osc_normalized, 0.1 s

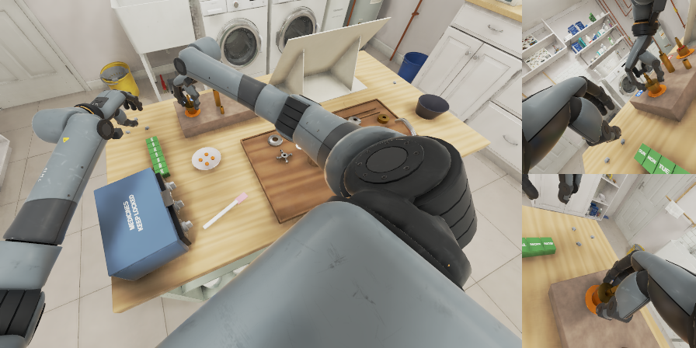R 759 -259 89, -1 4 -100, 93 36 0, 37, tips 17 17 124, 26 70 125, 6 71 125, -13 40 67. L 745 -79 148, 33 -33 -88, -62 63 -47, 32, tips 17 -23 124, 26 -71 125, 6 -71 124, -15 -71 121. Base. Head -40 57. Camera 105 -45 589, 42 -36 -83, -65 -76 0

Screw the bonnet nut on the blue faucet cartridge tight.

[0.000, 0.000, 0.000, 0.000, 0.000, 0.000, 0.61, 0.006, 0.054, -0.022, 0.000, -0.024, -0.011, 0.000, -0.026, -0.013, 0.000, 0.000, 0.000, 0.000, 0.000, 0.000, 0.000, 0.000, 0.000, 0.34, 0.000, 0.000, 0.000, 0.000, 0.000, 0.000, 0.000, 0.000, 0.000, 0.000, 0.000, 0.000, 0.000, 0.000, 0.000, 0.000, 0.000]
